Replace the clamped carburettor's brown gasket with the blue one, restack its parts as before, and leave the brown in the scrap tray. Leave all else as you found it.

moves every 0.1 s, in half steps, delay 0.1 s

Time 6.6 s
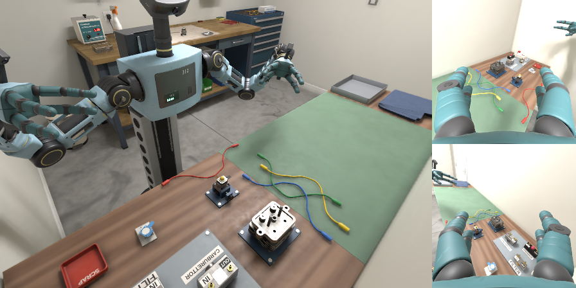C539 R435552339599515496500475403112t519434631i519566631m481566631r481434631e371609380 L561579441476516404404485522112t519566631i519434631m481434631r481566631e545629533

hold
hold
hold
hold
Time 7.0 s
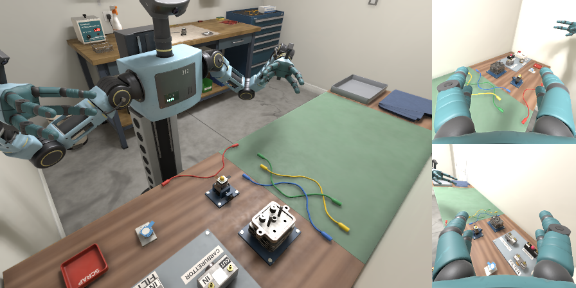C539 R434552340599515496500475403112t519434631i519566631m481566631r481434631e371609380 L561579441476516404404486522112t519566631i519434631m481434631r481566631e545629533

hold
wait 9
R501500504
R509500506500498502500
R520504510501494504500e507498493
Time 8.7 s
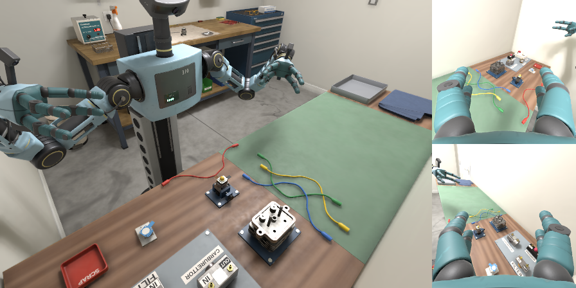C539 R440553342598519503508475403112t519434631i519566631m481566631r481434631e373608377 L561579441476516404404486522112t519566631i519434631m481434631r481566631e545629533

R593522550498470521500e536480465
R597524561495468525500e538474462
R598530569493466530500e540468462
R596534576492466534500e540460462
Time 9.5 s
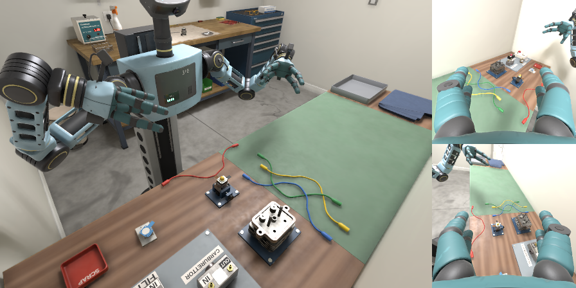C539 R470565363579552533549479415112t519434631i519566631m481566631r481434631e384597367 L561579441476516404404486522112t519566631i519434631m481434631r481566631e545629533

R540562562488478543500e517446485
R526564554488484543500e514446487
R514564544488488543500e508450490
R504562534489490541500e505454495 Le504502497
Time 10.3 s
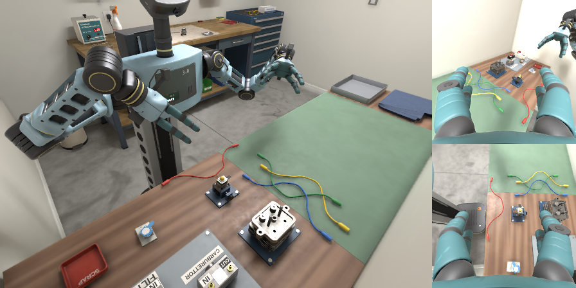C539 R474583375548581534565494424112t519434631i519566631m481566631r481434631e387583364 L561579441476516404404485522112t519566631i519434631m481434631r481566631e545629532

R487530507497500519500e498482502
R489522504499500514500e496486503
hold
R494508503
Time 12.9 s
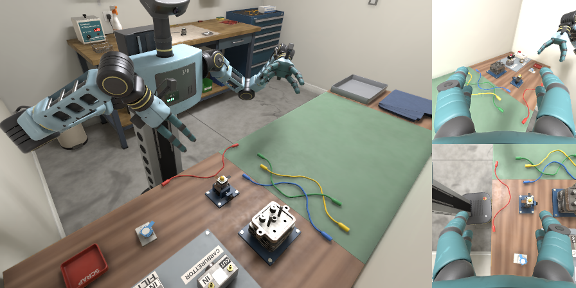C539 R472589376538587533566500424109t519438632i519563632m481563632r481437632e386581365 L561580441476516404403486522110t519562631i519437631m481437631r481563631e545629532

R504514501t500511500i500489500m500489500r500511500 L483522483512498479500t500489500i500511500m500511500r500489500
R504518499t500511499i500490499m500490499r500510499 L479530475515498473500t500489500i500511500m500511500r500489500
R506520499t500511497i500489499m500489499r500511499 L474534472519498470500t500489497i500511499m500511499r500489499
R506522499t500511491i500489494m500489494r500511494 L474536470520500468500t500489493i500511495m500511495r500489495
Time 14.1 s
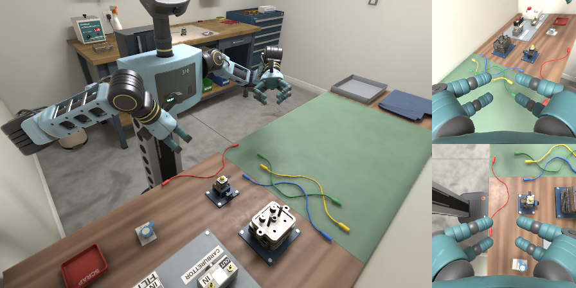C539 R475598375538587533565500424028t519478609i519523609m481523609r481477609e385583365 L551596428491552415406524525026t519520609i519478610m481478610r481523610e554617532

R508522499t500502500i500498499m500498499r500502499 L474538470525508471500t500497499i500501498m500501498r500499498
R508522499i500498500m500498500r500502500 L474536470525508471500t500499500i500502499m500502499r500498499
R508522499t500501499i500498499m500498499r500502499 L474536470525510471500t500500499i500504499m500504499r500496499
R506522499t500500501i500500501m500500501r500500501 L474536470525510471500
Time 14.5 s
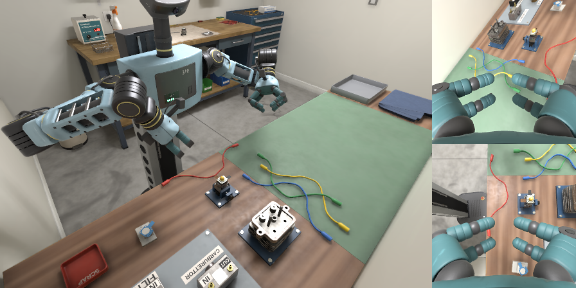C539 R476602375538587532565500424024t519480609i519520609m481520609r481480609e386584365 L548602423497564423412534532022t519518609i519480608m481480608r481520608e558614524

R506522501i500499500m500499500r500501500 L474538470525510471500t500499500i500500501m500500501r500500501
R506522501t500500501 L474538470527510472500i500501500m500501500r500499500
R508522500 L474538468527512472500t500500501i500500501m500500501r500500501
R508522499 L472538469528512474500
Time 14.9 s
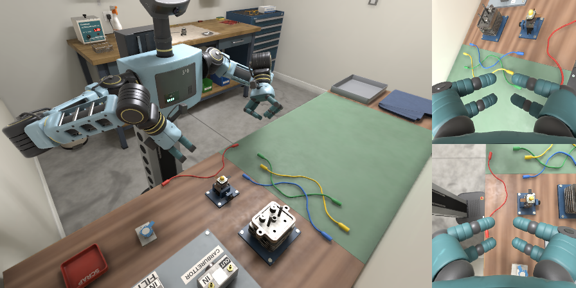C539 R478606375538587532565500424023t519480610i519520609m481520609r481480609e386584365 L544609418503574433420542543019t519517608i519482609m481482609r481518609e560612513

R508522499 L472538469528512474500
R506522499 L472538469528514476500
R506522501 L474538470528514476500
R506522501 L474536470529514478500
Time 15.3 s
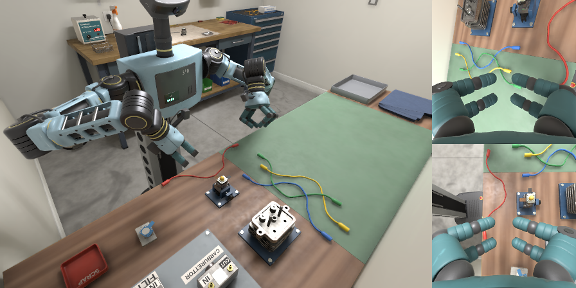C539 R479609374538587532565500424023t519481610i519519609m481519609r481481609e386585365 L540615413509583445429545555019t519518609i519482609m481482609r481518609e560610502

R506518501 L477532474525512481500
R506514501 L482526479521510484500
L488518488514508489500
hold
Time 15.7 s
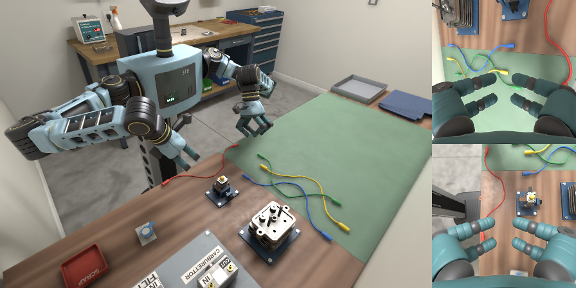C539 R480612374538587533565500424023t519481610i519519609m481519609r481481609e386586365 L537620409515588456437543565019t519518609i519482609m481482609r481518609e559608493

hold
hold
hold
L500498502
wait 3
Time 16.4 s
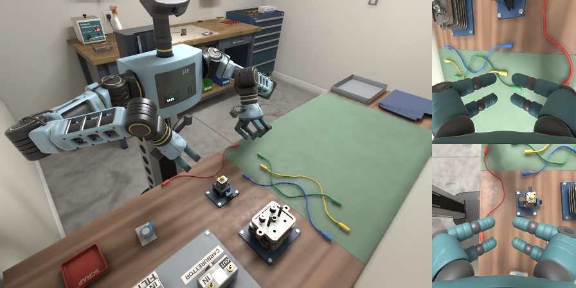C539 R480613374538587532565500424023t519481610i519519609m481519609r481481609e386586365 L536621408516589457439543567019t519518609i519482609m481482609r481518609e559607492

hold
hold
L499498504
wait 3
R513504504
R529508505
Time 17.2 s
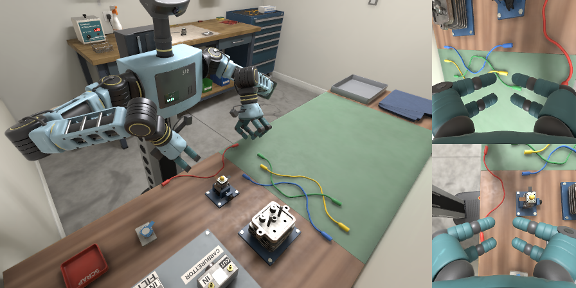C539 R480613374538587532565500424023t519481610i519519609m481519609r481481609e387586364 L536621409516589457439543567019t519518609i519482609m481482609r481518609e559607492

R558518505 L500500502
R587524506e580512473
R611532508e602512471 Le498506498
R626538509500502498500e613510475
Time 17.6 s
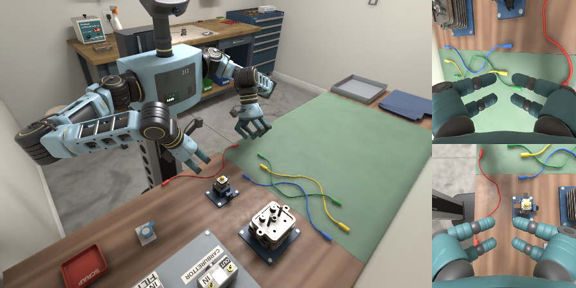C539 R494617374537587533565501424023t519481610i519519609m481519609r481481609e397588361 L536621408516589457439543567019t519518609i519482609m481482609r481518609e559607492

R622548510e613518483
R608556510e600524491
R575562508e569524497
R544564506
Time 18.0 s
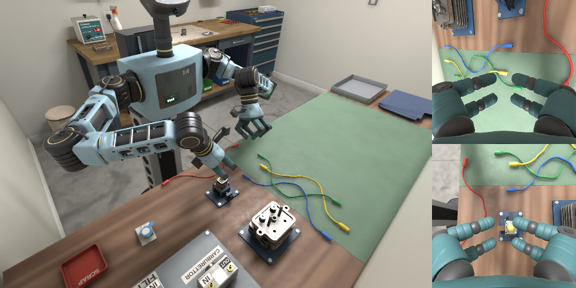C539 R509624375538587533565501424023t519481610i519519609m481519609r481481609e413590359 L537621408516589457439543567019t519518609i519482609m481482609r481518609e558608492

R519556503
R506542501
hold
R498512502
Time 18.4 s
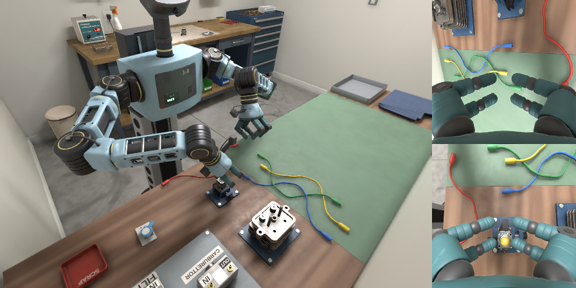C539 R512632375538586533565500424023t519481610i519519609m481519609r481481609e415593359 L536621408516589457439543567019t519518609i519482609m481482609r481518609e558608492

hold
hold
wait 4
R500500500
R502500500t500505499i500495500m500495500r500505500
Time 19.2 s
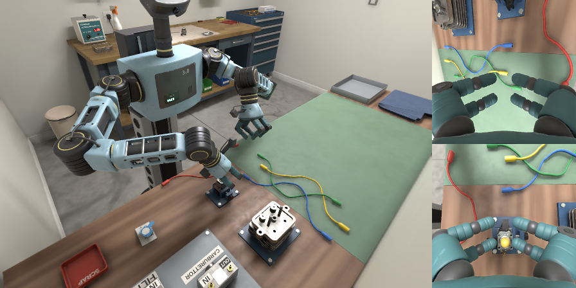C539 R512632375538586532564500424022t519481610i519519609m481519609r481481609e414593359 L536621409516589457439543567019t519518609i519482609m481482609r481518609e558608492

hold
Rt500505499i500495500m500495500r500505500
Rt500505500i500495500m500495500r500505500
Rt500505500i500495500m500500501r500499500
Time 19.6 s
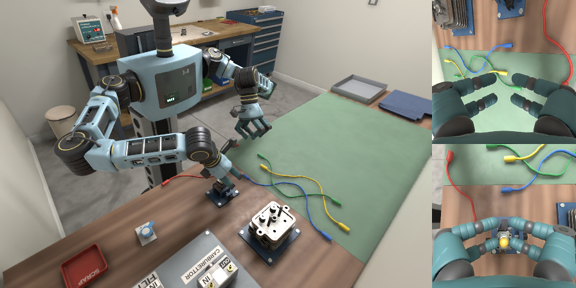C539 R512632375538586532564500424009t519488609i519513609m481516610r481484610e415593359 L536621409516589457439543567019t519518609i519482609m481482609r481518609e558608492

Rt500505501i500495501m500500499
Rt500505500i500495500m500500499r500500499
Rt500505500i500495500
Rt500504500i500495500
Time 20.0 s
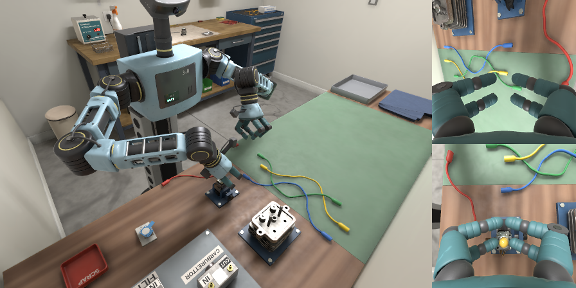C539 R512632375538587532564500424000t519493609i519508609m481516609r481484609e415593359 L536621409516589457439543567019t519518609i519482609m481482609r481518609e558608492

Rt500501499i500498499m500497499r500502499
Rt500501499i500498498r500503499
Rm500496499
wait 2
R498498502r500504499 Lt500495500i500505500m500505500r500495500
R498494502
R498490502 Lt500495500i500505500m500505500r500495500
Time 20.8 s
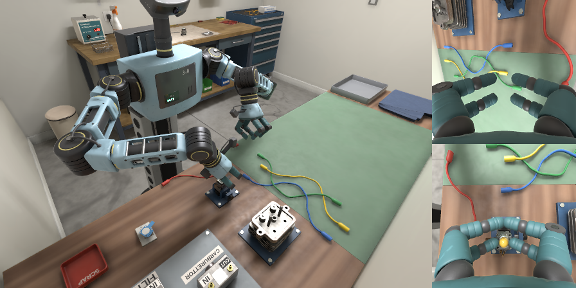C539 R512632375538587532565500424000t519494609i519507609m481516609r481484609e415593359 L536621409516589457439543567015t519515609i519484609m481484609r481516609e558608492

R500482502 Lt500499499i500501499m500501499r500499499
R500474502500502500500 Lt500499500i500502499m500502499r500498499
R496468499500506500500 Lt500499500
R478466490500518502500 L493500493502500502500t500499500i500502499m500502499r500498499
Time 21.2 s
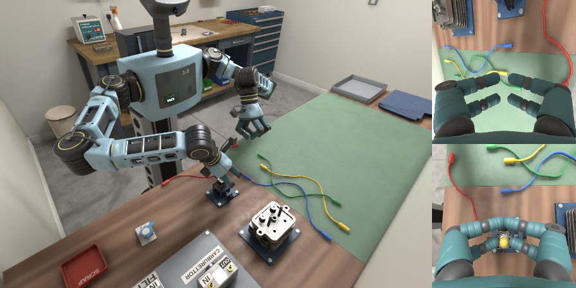C539 R512630375539586532564500423000t519494609i519507609m481516610r481484610e415592359 L536621408516589457439543567009t519512609i519487608m481487608r481513608e558608492

R453470478498532502500 L484504479509500502500e494484469
R424484463498542502500 L467510453518500507500i500499501m500499501r500501501e489462439
R399500452498548502500 L450514430526500509500t500499500i500501500m500501500r500499500e475444409
R384514444500550502500 L436518410533500512500e454438383
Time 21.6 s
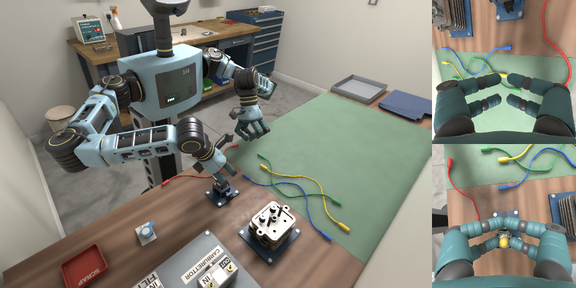C539 R505626371543587525551500414000t519494609i519507609m481516610r481484610e403590360 L534622404513592462438537569007t519512609i519488608m481488608r481512608e557604484

R378522444500550500500 L428522398537500513500e433432370
R384532446500550500500 L425526394539500513500i500500501m500500501r500500501e410436366
R397542452500550500500 L428530396539500513500r500500501e388444370
R418560463500550500500 L444542419537500513500e389468395
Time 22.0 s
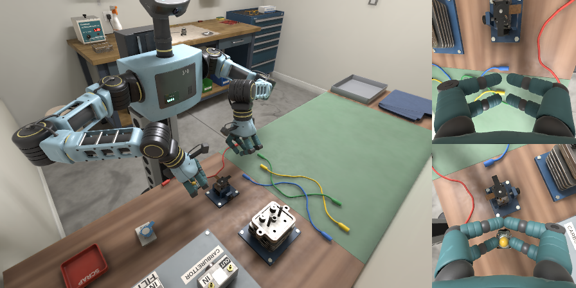C539 R487630362548587512526500403000t519494609i519507609m481516610r481484610e383588366 L523626389506598482436518575006t519511609i519489609m481489609r481511609e545594464

R440576471500550500500 L461554446531500513500
R462582481500544500500 L479554473520500508500
R480580492500536500500 L490544490511500504500
R491562498500524500500 L498526498
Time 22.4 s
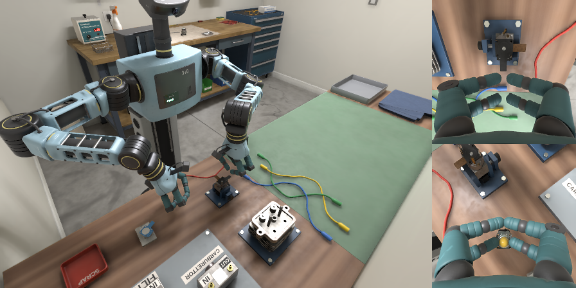C539 R477641356550587500500500400000t519494609i519507609m481516610r481484610e375588371 L517634380500600499435501576006t519511609i519489609m481489609r481511609e533593454

R496540501 L500514502
R498520502
R500508502
hold
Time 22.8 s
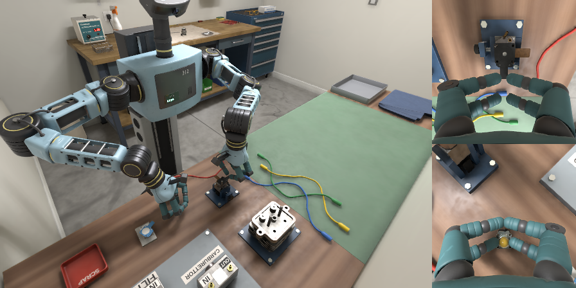C539 R477648356550587496492500400000t519494609i519507609m481516610r481484610e375588371 L517636380500600500435500576006t519511609i519489609m481489609r481511609e533593454

hold
hold
R500498502
hold
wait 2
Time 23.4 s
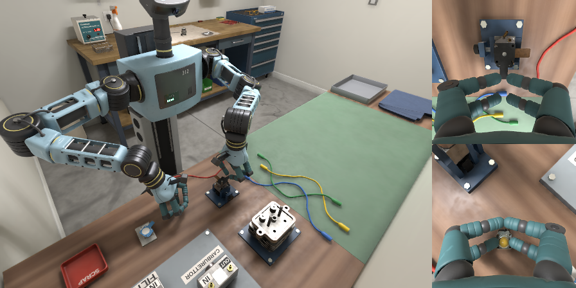C539 R477648355550587496492500400000t519494609i519507609m481516610r481484610e375588371 L517637380500600500435500576006t519511609i519489609m481489609r481511609e533593454

hold
hold
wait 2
Rr500503498 L500502502
Rt500497500i500502500m500499499r500501499 L500506502500498500500
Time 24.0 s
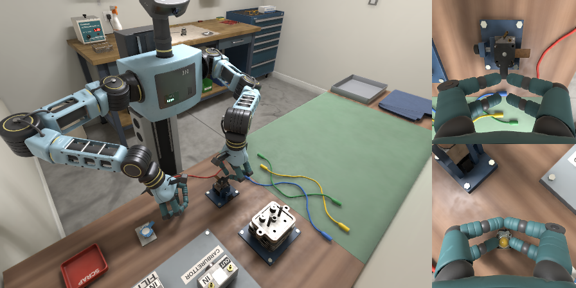C539 R477648355550587496492500400000t519494609i519507609m481516610r481484610e375588371 L517637380500600500435500576006t519511609i519489609m481489609r481511609e533593454

Rt500491500i500509500m500502499r500498499
Rt500488500i500512500m500504499r500497499
Rt500490500m500504500r500496500
Lt500496501i500505500m500505500r500495500
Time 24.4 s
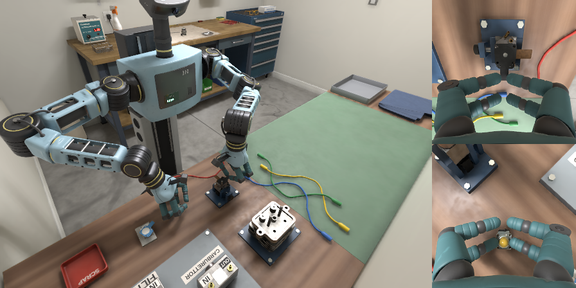C539 R477648355550587496492500400015t519484609i519515609m481518609r481482609e375588371 L517637379500600500435500576006t519511609i519489609m481489609r481511609e532594454

Rr500499500
Lt500495500i500505500m500505500r500495500
Lt500499499i500501499m500500499r500500499
hold
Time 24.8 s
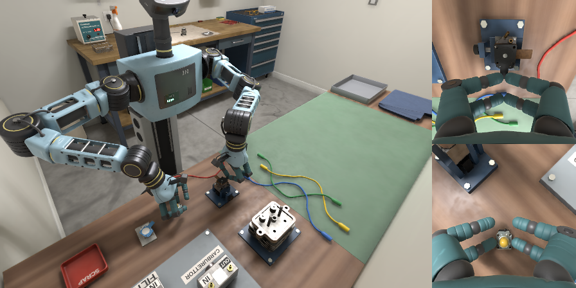C539 R477648355550587496492500400023t519480609i519519609m481519609r481481609e375588371 L517637380500600500435500576001t519508610i519491610m481493609r481507609e532594454

L501500504
hold
hold
hold
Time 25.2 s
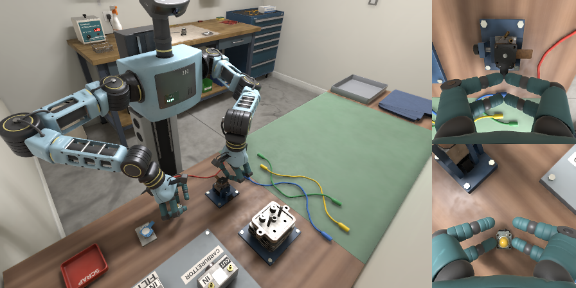C539 R477648355550587496492500400023t519480609i519519609m481519609r481481609e375588371 L517637380500600500435500576002t519509610i519491610m481492608r481508608e533594454

hold
R500488502 L500492502
R501474504500502502500t500505500i500495500m500495500r500505500 L500486502
R501452504505510507500 L500480502
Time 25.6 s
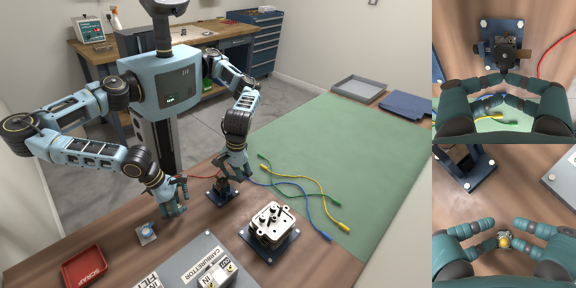C539 R477647355550587496492500400022t519481609i519519609m481519609r481481609e375588371 L517637380500600500435500576002t519509610i519491610m481492608r481508608e532593454

R503436507510518512500t500505500i500495500m500495500r500505500 L501476504498500500500
R510430512516528519500t500505500i500495500m500495500r500505500 L503468507494500499500
R520434519519532523500t500501500i500499500m500499500r500501500 L511460514487500496500
R530444531517536525500t500501500i500499500m500499500r500501500 L530466531479500494500
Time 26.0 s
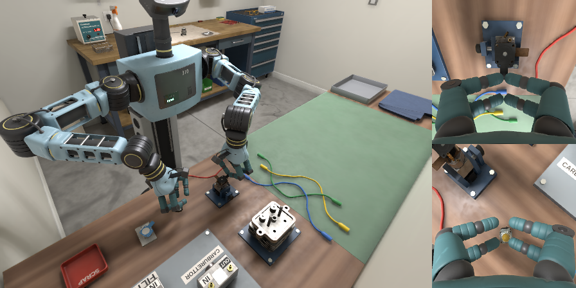C539 R477638356544590497482505402010t519487609i519513609m481513609r481487609e379588368 L517633380500600499435501576001t519508609i519491609m481492608r481508608e534592455

R538456542515538526500t500501500i500499500m500499500r500501500 L552478551472500491500
R549470554513538526500 L568492569470500489500
R556480561513538526500 L576500577467500488500
R561488566513538526500 L578504581467500488500e585536616
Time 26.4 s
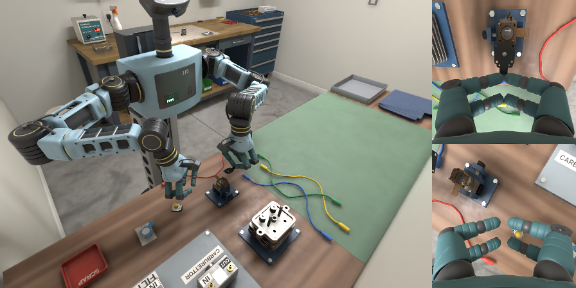C539 R484631363529596497459510409008t519488609i519512609m481512609r481488609e393590362 L526630388506598482435518574001t519508609i519491609m481492608r481508608e548595468

R562492568511540526500i500499500m500499500r500501500 L576506579470500489500
R564494569509540527500 L564506567474502491500
R562496568507540527500 L549504554480500493500
R556508561507540527500e616496499 L531502533
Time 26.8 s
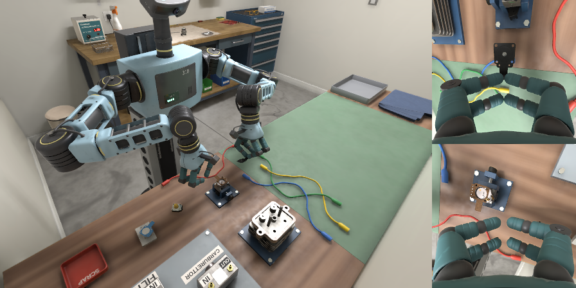C539 R493631372516599499442508419007t519488609i519511609m481512609r481489609e413590359 L536631397511594468437532571001t519508609i519491609m481492608r481508608e558600485

R544522549505538526500 L515500517
R528532531504532520500
R515536517503524514500
R505526507501514508500
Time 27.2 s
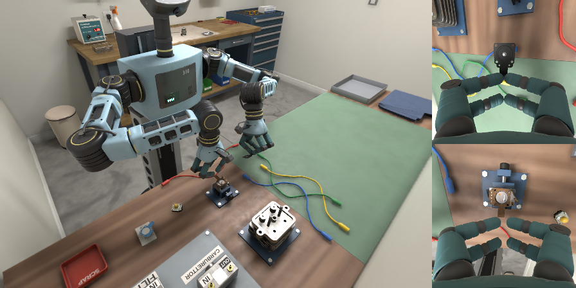C539 R499634380502600500427501432007t519488609i519511609m481511609r481489609e426591360 L539631400512593465437535570001t519508609i519491609m481492608r481508608e559600488

hold
hold
hold
R498500502
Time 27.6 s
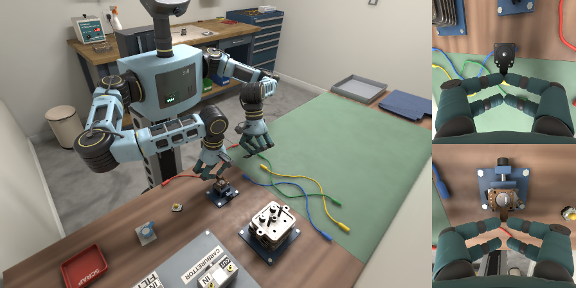C539 R500637380500600500424500435007t519488609i519511609m481511609r481489609e427591360 L539631400512593465437535570001t519508609i519491609m481492608r481508608e559600488

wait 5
R500502502
R500504502500502500500
hold
hold
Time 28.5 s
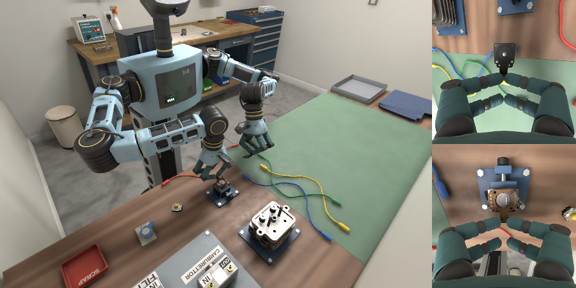C539 R500637380500600500423500436007t519488609i519511609m481511609r481489609e427592360 L539631400512593465437535570001t519508609i519491609m481492608r481508608e559600488

hold
Rt500505500i500495500m500495500r500505500
hold
Rt500505500i500495500m500495500r500505500
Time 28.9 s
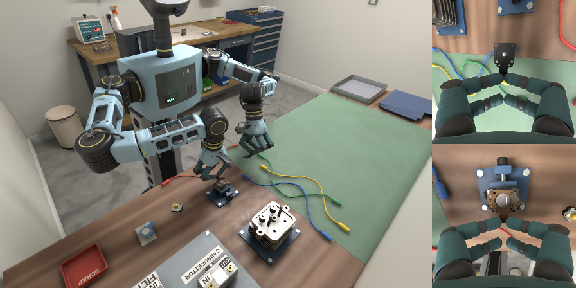C539 R500637380500600500423500436000t519492609i519508609m481508609r481492609e427592360 L539631400512593465437535570001t519508609i519491609m481492608r481508608e559600488

Rt500501500i500499500m500499500r500501500
Rt500501499i500499499m500499499r500501499
Rt500501499i500499499m500499499r500501499
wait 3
Rt500498500i500501500m500501500r500499500
Rt500496500i500503500m500503500r500497500
Rt500496500i500504500m500504500r500496500
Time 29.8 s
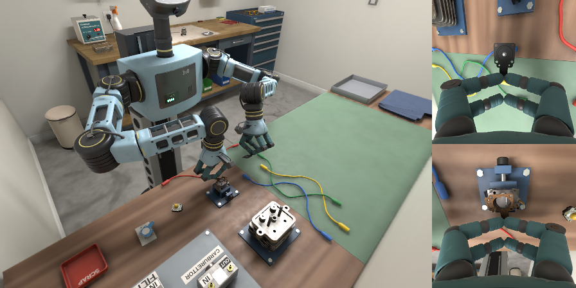C539 R500637380500600500423500436000t519491609i519508609m481508609r481492609e427592360 L539631400512593465437535570001t519508609i519491609m481492608r481508608e559600488

hold
hold
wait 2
R498500500495498497500t500498500i500502500m500502500r500498500
R498500500488498492500
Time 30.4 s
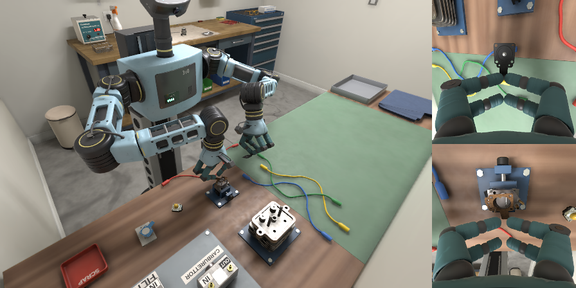C539 R500637380500600500423500436007t519489609i519511609m481511609r481489609e427592360 L539631400512593465437535570001t519508609i519491609m481492608r481508608e559600488

R498502500479496486500
R498504498472494481500
R498506498465492478500
R498506498463490476500
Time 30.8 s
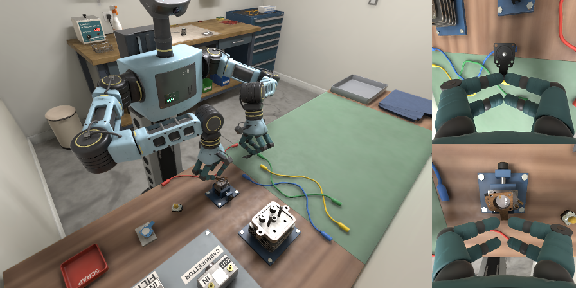C539 R500638379510598485425498433010t519487609i519513609m481513609r481487609e424591359 L539631400512593465437535570001t519508609i519491609m481492608r481508608e559600488

R498506498463490474500
R498508498463490474500
R498508498467492478500
R500506500472494483500
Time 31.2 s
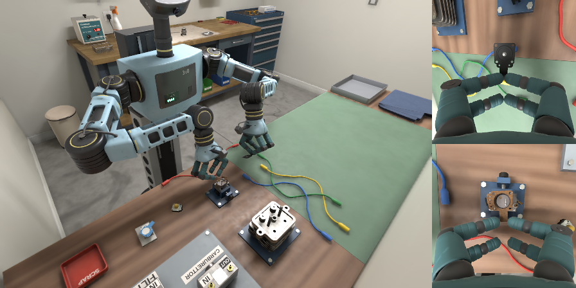C539 R500639378523592469428494431010t519487609i519513609m481513609r481487609e420592359 L539631400512593465437535570001t519508609i519491609m481492608r481508608e559600488

hold
hold
hold
R498498502498500498500
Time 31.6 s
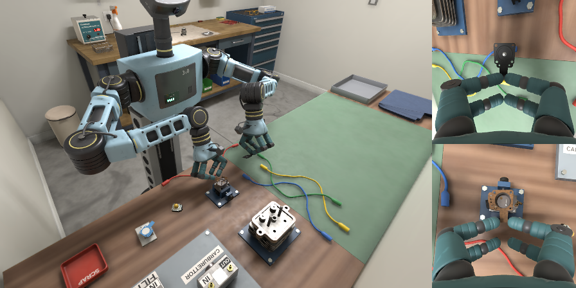C539 R500640378527589463429493430010t519487609i519513609m481513609r481487609e420592359 L539631400512593465437535570001t519508609i519491609m481492608r481508608e559600488

hold
hold
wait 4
R500504500
R502506498502498500500
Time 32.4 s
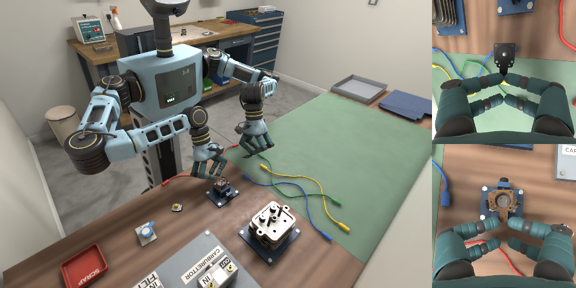C539 R500640378528588462429493430010t519487609i519513609m481513609r481487609e420592359 L539631400512593465437535570001t519508609i519491609m481492608r481508608e559600488

hold
hold
hold
R498500502
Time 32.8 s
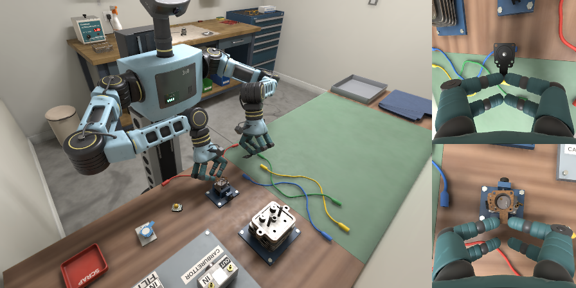C539 R500640377528589463429493430010t519487609i519513609m481513609r481487609e419593359 L539631400512593465437535570001t519508609i519491609m481492608r481508608e559600488

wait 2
Rt500505500i500495500m500495500r500505500
hold
Rt500505500i500495500m500495500r500505500
Rt500505500i500495500m500495500r500505500
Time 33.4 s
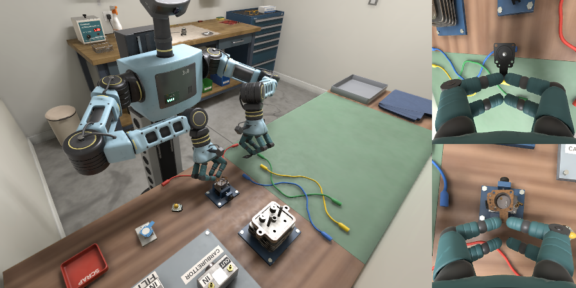C539 R500641378528589463429493430002t519491609i519509609m481509609r481491609e419593359 L539631400512593465437535570001t519508609i519491609m481492608r481508608e559600488

Rt500501499i500499499m500499499r500501499
hold
hold
hold
